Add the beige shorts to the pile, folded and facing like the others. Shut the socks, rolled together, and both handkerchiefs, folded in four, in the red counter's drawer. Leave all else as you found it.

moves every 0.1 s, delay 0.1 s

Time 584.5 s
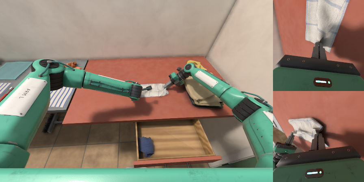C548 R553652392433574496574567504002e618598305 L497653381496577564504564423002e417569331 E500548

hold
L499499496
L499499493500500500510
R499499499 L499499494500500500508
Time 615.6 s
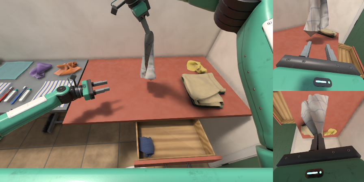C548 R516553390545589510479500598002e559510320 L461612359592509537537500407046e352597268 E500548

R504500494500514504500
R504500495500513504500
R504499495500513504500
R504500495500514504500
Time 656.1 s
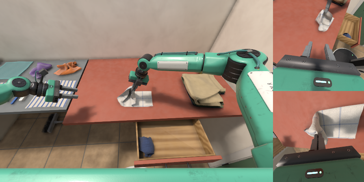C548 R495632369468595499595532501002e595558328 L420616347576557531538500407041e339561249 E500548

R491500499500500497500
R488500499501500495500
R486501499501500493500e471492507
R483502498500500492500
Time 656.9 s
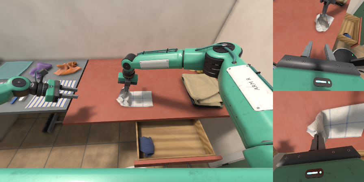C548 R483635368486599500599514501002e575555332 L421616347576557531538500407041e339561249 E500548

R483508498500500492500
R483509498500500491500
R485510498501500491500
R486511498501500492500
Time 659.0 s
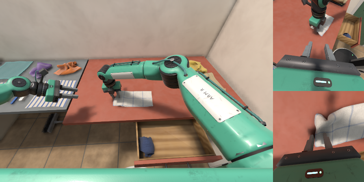C548 R466652368513599499599487501030e538565329 L421616347576557531538500407041e339561249 E500548

R500489496500500504510
R502492494500500504500
R503497493500500503500
R503499495
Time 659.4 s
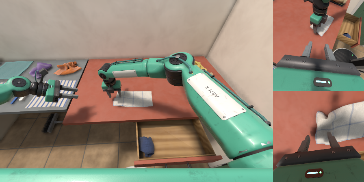C548 R465648367507600500600493501058e542563330 L421616347576557531537500407041e339561250 E500548

hold
hold
R500505498
R500510497e494505498
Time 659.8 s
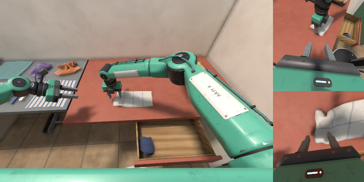C548 R465648366506600500600494501058e544562331 L421616347576557531537500407041e339561249 E500548

R501513498
R501512499500500501500
R501511499
R501507499
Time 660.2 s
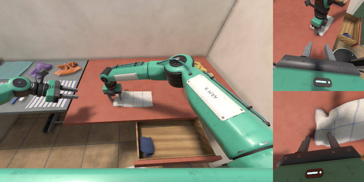C548 R465654366505600500600495501058e543566330 L421616347576557531537500407041e339561250 E500548

R501505499
R501503499500500500490
R504503499
R506503499500500499481
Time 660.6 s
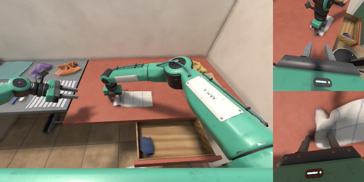C548 R465656366505600500600495501056e542567331 L421616347576557531537500407041e339561250 E500548

R510502499 L501499500
R512502500500500499490
R512502500500500499490
R511502500500500498490
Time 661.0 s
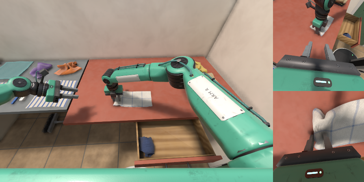C548 R467656366504600500600496501029e545567331 L421616348576557531537500407041e339561250 E500548

R511502500500500498490
R509502499500500499490
R510502499500501499490
R508502499500500500495
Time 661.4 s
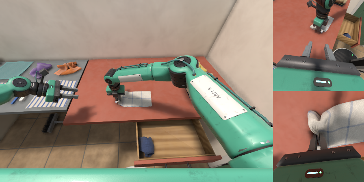C548 R470656366505600500600495501008e548567331 L421616348576557531537500407041e339561250 E500548

R506502499
hold
hold
R502499499
R502495499
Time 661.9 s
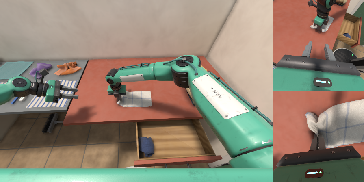C548 R472656366505600500600495501003e549566332 L421616348576557531537500407041e339561250 E500548

R503490499500500501500e501492501
R503485498500500502500e506489501
R505482499500500503500
R507480499500500504500
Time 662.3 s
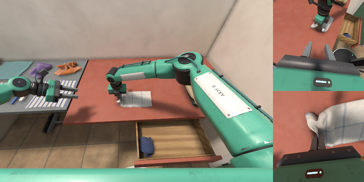C548 R473653366504600500600496501003e551563332 L421616347576557531537500407041e339561250 E500548

R510481500500500505500
R512481499500500506500
R514483499500500507500
R515484499499500507500
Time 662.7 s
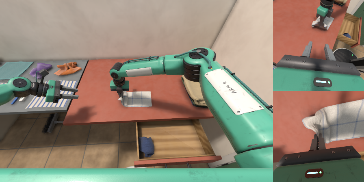C548 R476645366497600500600503501003e560559333 L421617347576557531537500407041e339561250 E500548

R516485500499500507500
R516486500500500508500e529496498
R517489499500500508500e529496497
R518491499500500508500
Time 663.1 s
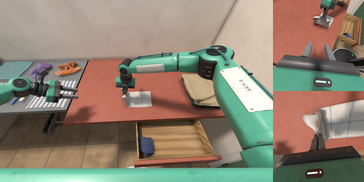C548 R482639366486599500599514501003e573557332 L421617347576557531537500407041e339561250 E500548

R519493499500500508500
R518494500500500508500
R516496499499500507500
R513497499499500505500
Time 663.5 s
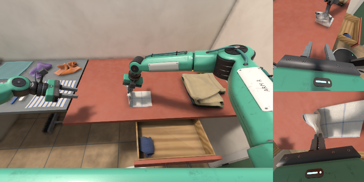C548 R490635366474597500597526501003e587556330 L420615347576557531538500407041e339561249 E500548

R510498499500500504500
R507499499500500503500
R505499499
hold
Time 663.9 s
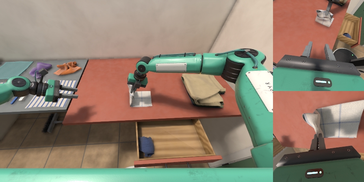C548 R494635366468595500595532501003e594558328 L420616347576557531537500407041e339561249 E500548

hold
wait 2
R503499499501500502500
R505499499501500503500
R508500499501501504500
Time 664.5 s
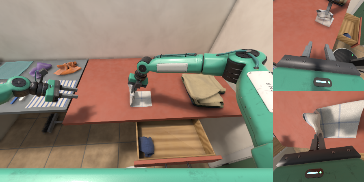C548 R495635366467594500594533501003e595558327 L420616347576557531538500407041e339561249 E500548

R509501499501501505500
R511502499501501506500
R513503499502501507500
R514504499502501507500
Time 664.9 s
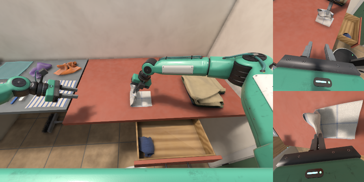C548 R498635366461592502592539500003e601561325 L420616347576557531537500407041e339561250 E500548

R513504499502501507500e518510491
R513505499502501508500e517509491
R513506499502501508500e519511489
R513508499502501507500
